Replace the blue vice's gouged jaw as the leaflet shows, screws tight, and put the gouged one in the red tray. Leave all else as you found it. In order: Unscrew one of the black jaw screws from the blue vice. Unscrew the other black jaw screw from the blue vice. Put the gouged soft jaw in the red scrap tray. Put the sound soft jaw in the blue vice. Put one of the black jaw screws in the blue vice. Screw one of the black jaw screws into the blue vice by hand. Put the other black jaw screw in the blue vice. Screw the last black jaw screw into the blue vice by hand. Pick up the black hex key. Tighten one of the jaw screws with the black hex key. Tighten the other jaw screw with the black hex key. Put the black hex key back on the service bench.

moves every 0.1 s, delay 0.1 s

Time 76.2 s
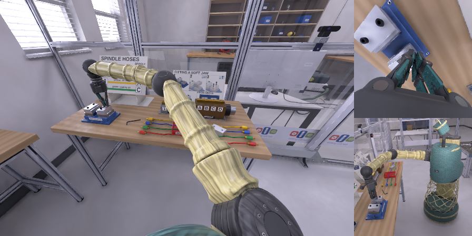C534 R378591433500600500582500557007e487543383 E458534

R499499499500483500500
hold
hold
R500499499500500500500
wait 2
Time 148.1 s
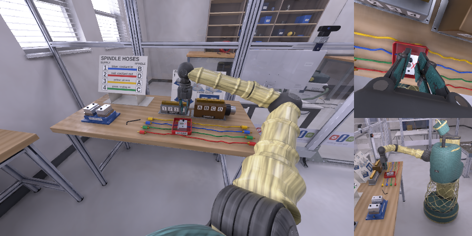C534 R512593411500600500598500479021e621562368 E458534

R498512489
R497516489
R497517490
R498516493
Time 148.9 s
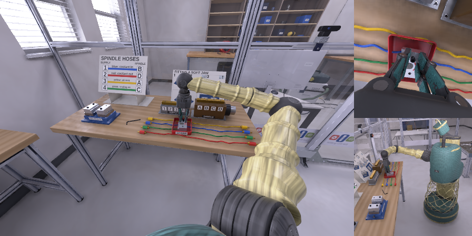C534 R511604405500600500598500479021e623567367 E458534

hold
R499499499500500500479
hold
hold
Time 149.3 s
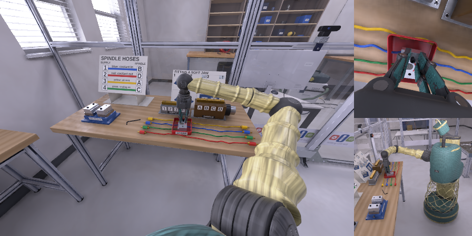C534 R511604405500600500598500479008e623567367 E458534

hold
hold
hold
R500496500
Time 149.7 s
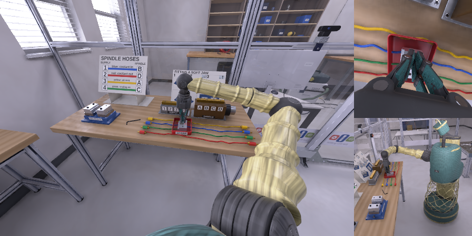C534 R511604405500600500598500479006e623567367 E458534

R500492500
R499485499
R499478499
R497473500
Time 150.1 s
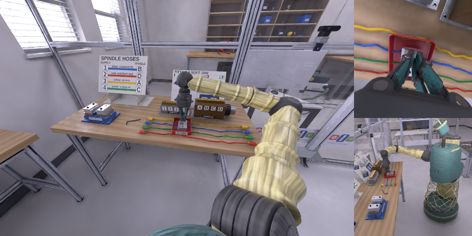C534 R511599405500600500598500479006e622565367 E458534

R493471501500499500500
R484474503500496499500
R474478505500494499500
R461484508500492500500e468465515
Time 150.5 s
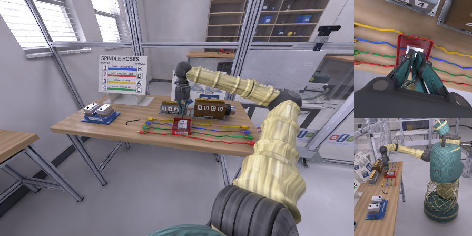C534 R506588406501600500599499483006e616554371 E458534

R450490510501490501500
R444494511501489501500
R441495511500488501500
R439495512500487501500
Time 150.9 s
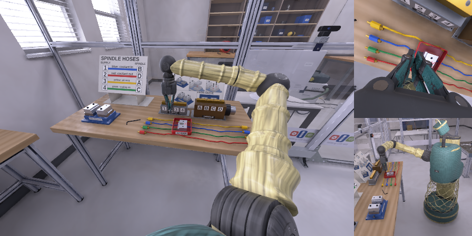C534 R484584411501600500600499498006e595537379 E458534

R439496513501487501500
R440496512501488501500
R440496512501488501500
R440496512501487501500
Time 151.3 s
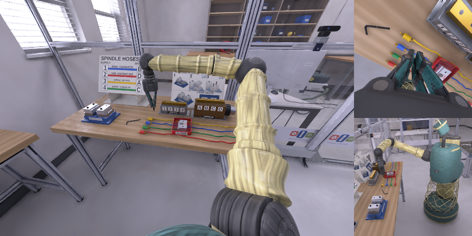C534 R457582416501600500598499518006e568526384 E458534

R440496512501487501500
R440496513501487501500
R440496513501487501500
R440496512501488501500
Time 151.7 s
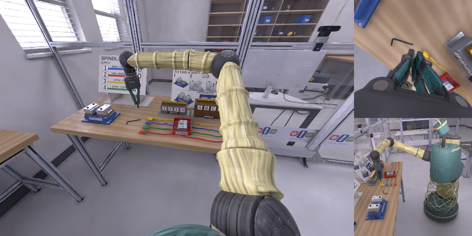C534 R430580422501600500593499537006e541523386 E458534

R440496512501488501500
R440496513501487501500
R441497513501487500500
R443498512501488501500
